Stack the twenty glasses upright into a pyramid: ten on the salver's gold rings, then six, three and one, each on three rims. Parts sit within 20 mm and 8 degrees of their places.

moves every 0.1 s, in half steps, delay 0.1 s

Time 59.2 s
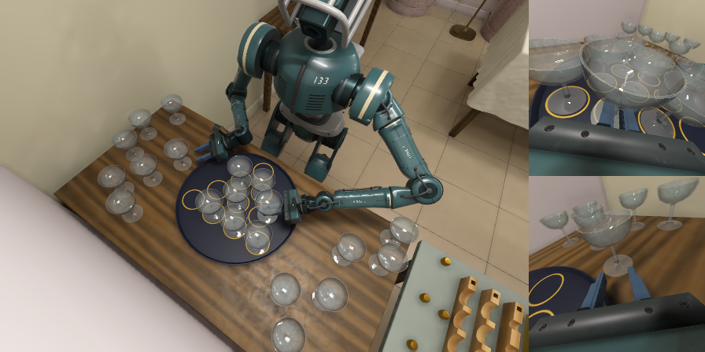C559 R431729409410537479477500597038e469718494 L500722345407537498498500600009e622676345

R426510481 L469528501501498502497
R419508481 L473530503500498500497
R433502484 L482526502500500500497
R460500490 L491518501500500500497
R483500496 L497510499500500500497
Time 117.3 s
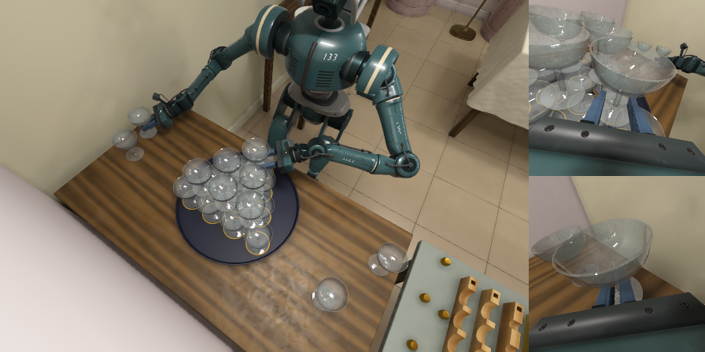C559 R369726442415537464461500592009e451698528 L495701383407537496496500600038e619686374

R561436451501480502500 L567500442501474502500
R573436443500476500500 L560506427500468500500
R579438439500474500500 L555508423500464500500
R579440439500474500500e485486491 L551510424500464500500e533514529
R579442439500474500500 L548512423500464500500
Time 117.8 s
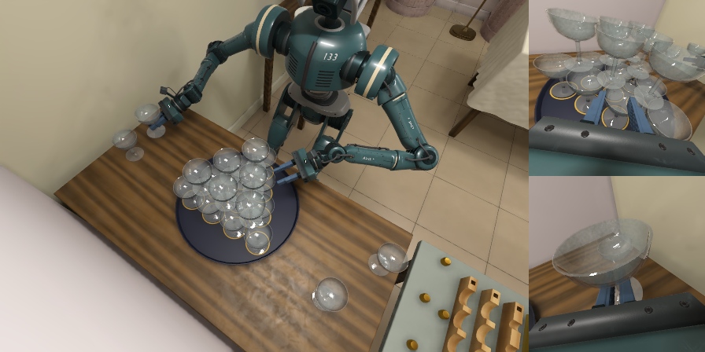C559 R387709428423537448444500583009e446692530 L512702367411537472470499595038e635684380

R581442438500474500500 L546516420500464500500
R582444439500474500500 L547518422498464501500
R581444440500474500500 L545522423498464501500
R583444441500474500500e485502459 L546522425500464500500
R583444441500474500500e489506450 L545524423500464500500
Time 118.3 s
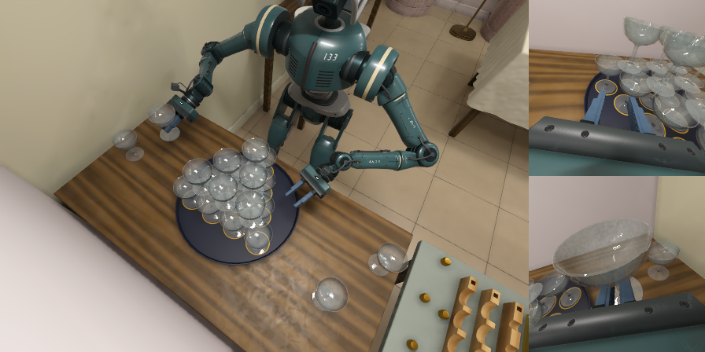C559 R409694411438537431426500567009e441689523 L524706346425537444440500580038e640688386

R582444439500474500500e487506444 L546524425500464500500
R582444439498474501500e487502437 L545526426500464500500
R583446441500472500500e490502433 L547530426500464500500
R585446440500472500500 L547530426500464500500
R584448438500474500500 L547532426500466500500
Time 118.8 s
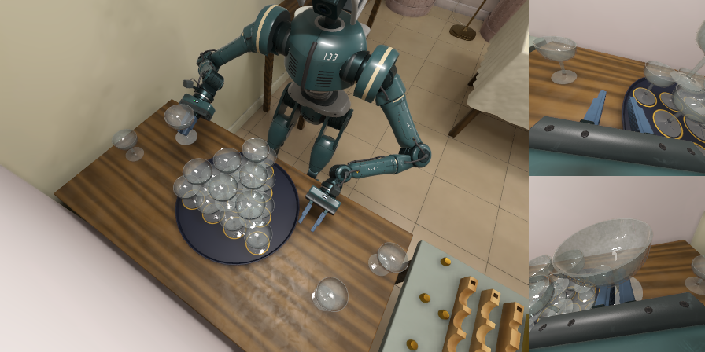C559 R431679395456538418412500547009e438691507 L537714325448537423417500556038e638693390

R583452437500474500500 L546534425500466500500
R582456432500474500500e504494411 L546534425500464500500
R581462426500474500500e514496408 L545536423500464500500
R577470421500474500500 L545540418500464500500
R567484423497478499500 L537536421499470498500
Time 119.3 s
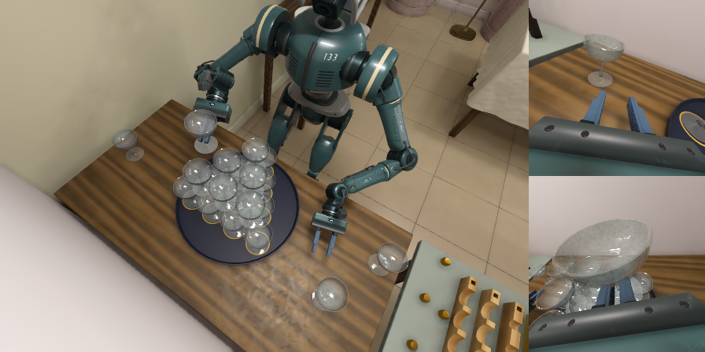C559 R453667376477538410403500525009e439689484 L549723304475537411404499527038e630700391

R547500433497484499500 L523528433499480498500
R528508451500490500500 L511516450500490500500
R510510472 L502508470
R501508487499498498500 L498502487
L498500497
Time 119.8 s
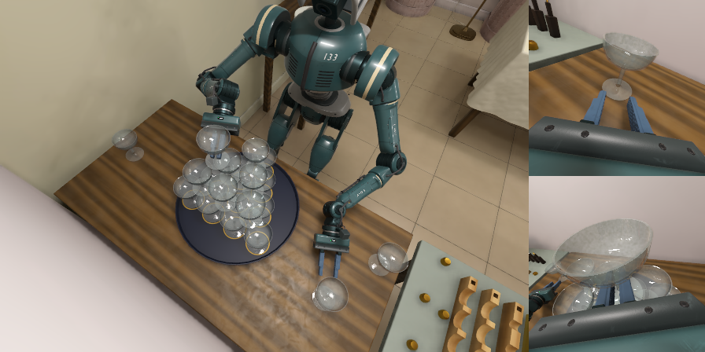C559 R463668362487538408401500514009e443688470 L554729290487537408401500514038e620702388

hold
hold
hold
R497510488 L493504467
R495520474 L488510434
R494524473 L485510419
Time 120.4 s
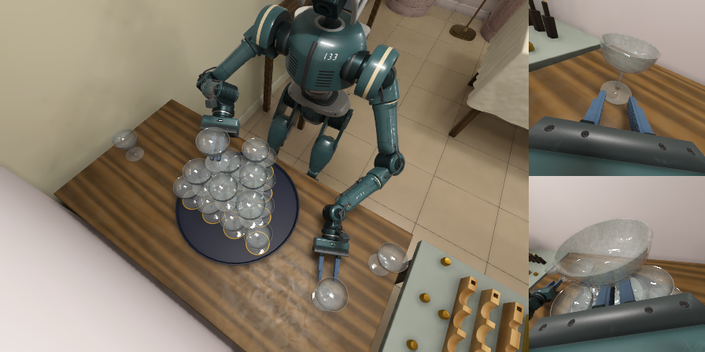C559 R462669361487537408401500514009e443688470 L552729286487537408401500514038e618702386

R496520479 L489506424
R497516488e511512495 L492500448
R499512496e509512499 L496500472
R500506500e503504501
L501498497
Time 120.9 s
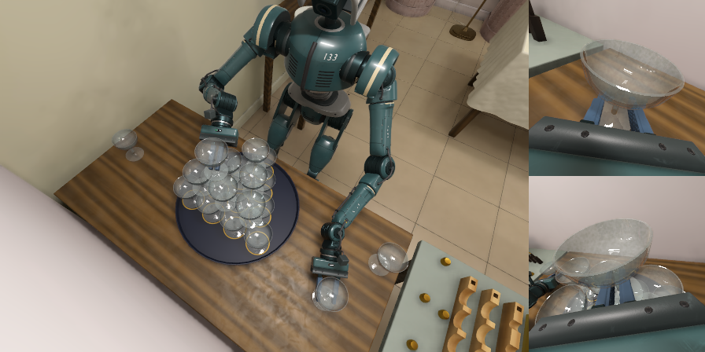C559 R461674357487537408401500514009e446690468 L550730271487537408401500514038e605698379

hold
hold
R500500500500500500529 L500500500500500500469
hold
hold
hold
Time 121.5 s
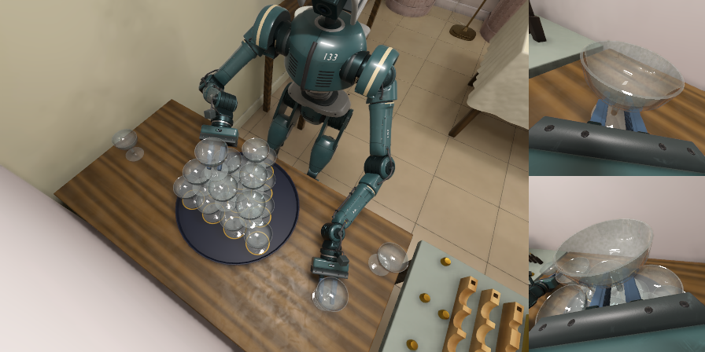C559 R461674357487537408401500514025e446690469 L550730271487537408401500514021e605698379

hold
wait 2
L500500500500500500497
R501498509 L500494500500500500497
R505494526 L500482500500500500497
R500494548500502500500 L493464507500502500500
